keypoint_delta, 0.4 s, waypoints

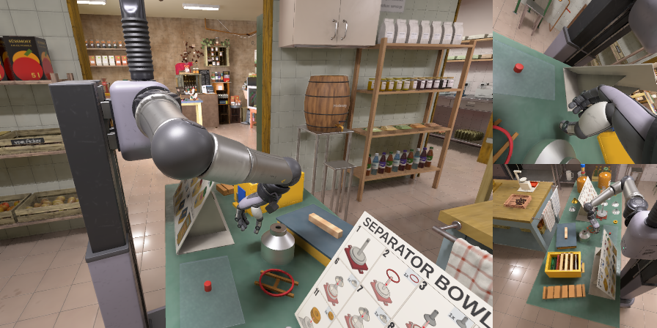R 5 404 599, 3 100 0, -89 2 46, 25, tips 13 21 105, 17 58 105, 3 58 106, -10 59 102. Base. Camera 517, 0 34 94, 100 1 0

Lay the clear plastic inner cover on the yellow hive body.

R398569397494501509479497495t500500500i500500500m500500500r500500500 B500500500
